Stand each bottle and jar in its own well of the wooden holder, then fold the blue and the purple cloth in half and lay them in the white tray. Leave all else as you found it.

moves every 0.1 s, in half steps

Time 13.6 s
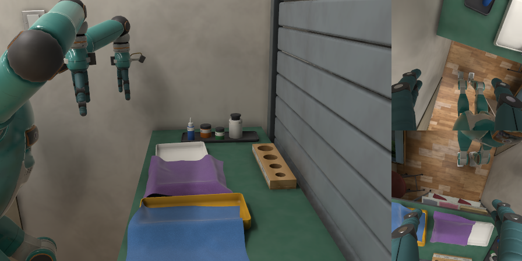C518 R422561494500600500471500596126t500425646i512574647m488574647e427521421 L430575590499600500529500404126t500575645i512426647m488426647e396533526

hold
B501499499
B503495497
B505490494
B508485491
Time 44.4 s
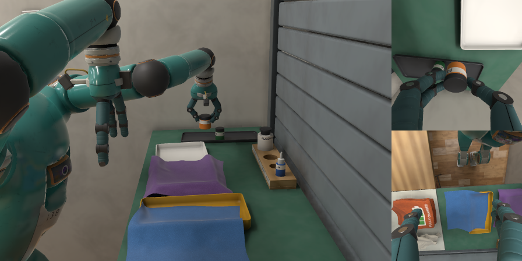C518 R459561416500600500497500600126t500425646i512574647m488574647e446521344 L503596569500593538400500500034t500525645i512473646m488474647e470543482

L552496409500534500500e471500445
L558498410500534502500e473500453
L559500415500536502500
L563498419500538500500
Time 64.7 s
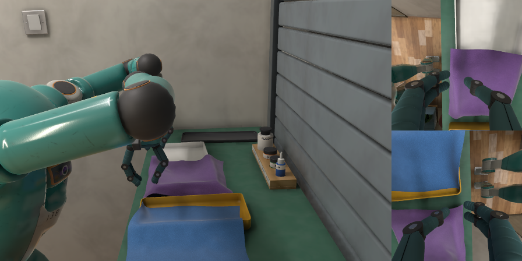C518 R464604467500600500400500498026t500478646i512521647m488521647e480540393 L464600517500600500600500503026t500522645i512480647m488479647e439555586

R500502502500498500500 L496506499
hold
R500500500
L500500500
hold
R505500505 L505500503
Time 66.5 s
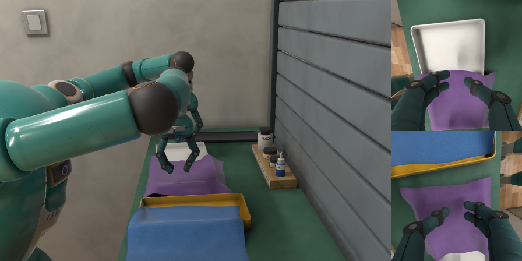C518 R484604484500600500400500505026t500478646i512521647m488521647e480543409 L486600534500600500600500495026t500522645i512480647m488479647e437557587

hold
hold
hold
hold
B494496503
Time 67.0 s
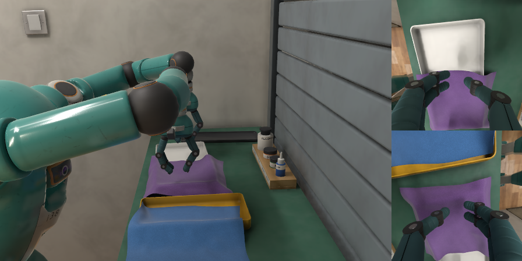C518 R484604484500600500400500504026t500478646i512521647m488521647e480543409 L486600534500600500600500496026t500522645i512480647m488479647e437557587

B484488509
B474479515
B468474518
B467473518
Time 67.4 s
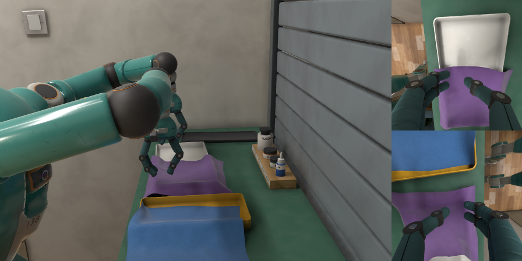C518 R471604479500600500400500500026t500478646i512521647m488521647e473543405 L472600529500600500600500500026t500522645i512480647m488479647e422557581

B472477516
B481484511
B492493505
hold
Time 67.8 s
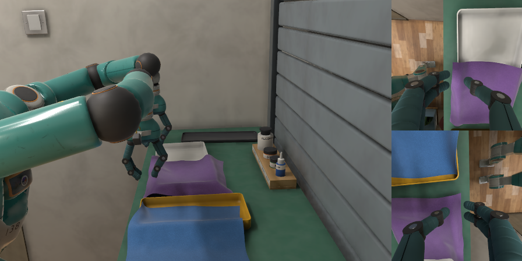C518 R463604475500600500400500497026t500478646i512521647m488521647e466543401 L462599525500600500600500503026t500522645i512480647m488479647e409557575

hold
hold
hold
hold
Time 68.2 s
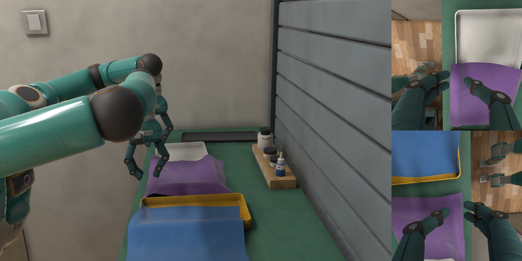C518 R464604476500600500400500497026t500478646i512521647m488521647e466543401 L463600526500600500600500503026t500522645i512480647m488479647e410557576

hold
hold
R485508501t500503499i500498499m500498499
R473516502t500506498i500496499m500496499
R469526503t500502500i500498500m500498500
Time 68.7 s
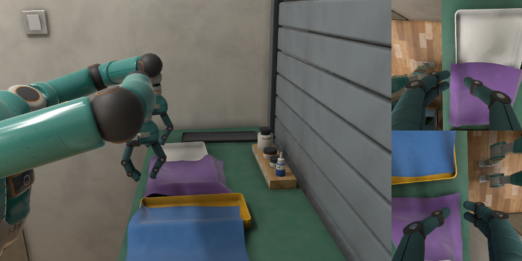C518 R461606476500600500400500497022t500480645i512520646m488520646e466544401 L463600526500600500600500503026t500522645i512480647m488479647e410557575

R472532504500498500500t500504499i500497500m500497500
R483538502t500498501i500501501m500501501
R494540501
R500540500
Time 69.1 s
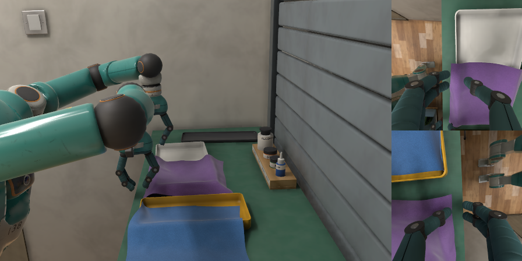C518 R457614477500600500400500496020t500481645i512519647m488519647e467548403 L463600526500600500600500503026t500522645i512480647m488479647e410557575

R500536500
R500526500
R500520500e500502498
R498518500e500500502
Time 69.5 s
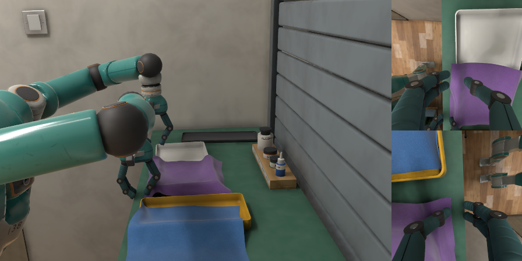C518 R458618477501600500400501497021t500482644i512519647m488519647e467550403 L463600526500600500600500503026t500522645i512480647m488479647e410557575

Re502510502
Rt500497502 Le502502502
hold
hold
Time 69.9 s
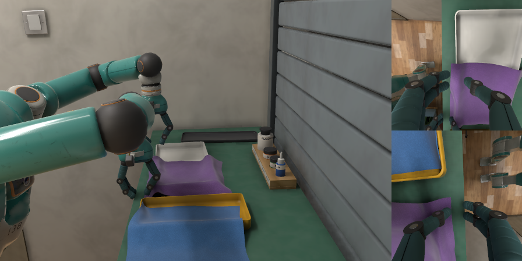C518 R458618477502600500400502497021t500482644i512519647m488519647e467549403 L463599526500600500600500503026t500522645i512480647m488479647e410557575

R492512500t500496503
R488508499
R484508499
R482510498
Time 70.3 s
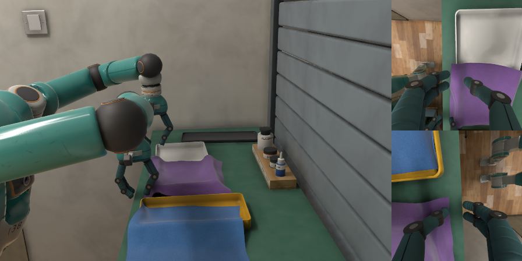C518 R456618477502600500400502497025t500477647i512519647m488519647e467549403 L463600526500600500600500503026t500522645i512480647m488479647e410557575

R482512500t500501500
R482512500t500504499
R480512500t500507499
R478510499t500510498
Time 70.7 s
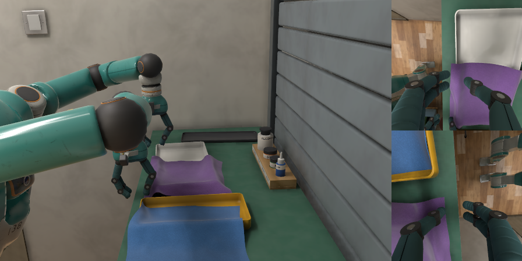C518 R454618477502600500400502497032t500470648i512519647m488519647e467548403 L463600526500600500600500503026t500522645i512480647m488479647e410557575

R482500498t500513497
R490486498t500515497
R506466499t500510497
R520450500t500501500
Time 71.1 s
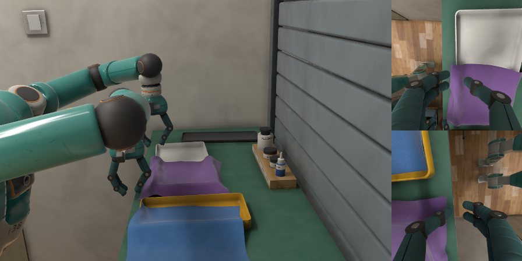C518 R452614477500600500400500496019t500483645i512519647m488519647e466547403 L463600526500600500600500503026t500522645i512480647m488479647e410557575

R524450501t500497501
R522456501t500496501
R512474501
hold
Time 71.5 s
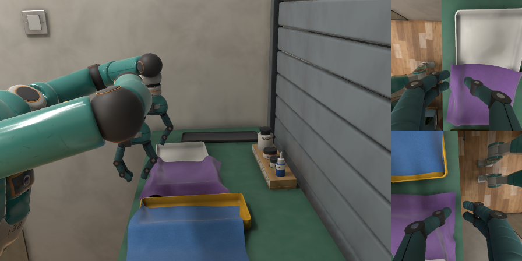C518 R457606477500600500400500496021t500481646i512519647m488519647e466544402 L463600526500600500600500503026t500522645i512480647m488479647e410557575

R500500500t500499500
hold
R500502500t500504500i500495500m500495500 L498502500t500504500i500496500m500497500
R504512501500502500500t500504499i500497499m500497499 L493516492500504500500
R506522499500504500500t500503500i500496500m500496500 L486532487500506500500m500497500
R508530500500506500500t500504499i500496499m500496499 L486542487500506500500
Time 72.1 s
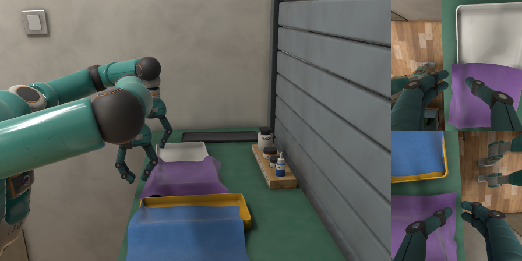C518 R458608477500600500400500498016t500483645i512516646m488516646e466545402 L462603524500600500600500500032t500525645i512476647m488476647e409558576

R508534500500506500500t500508497i500493498m500493498 L490542492500504500500
R506534499500504500500t500502499i500498499m500498499e504510501 L495540495
R506530501500504500500t500498501i500501501m500501501 L498540500500502500500
R504526501m500503501 L498536502
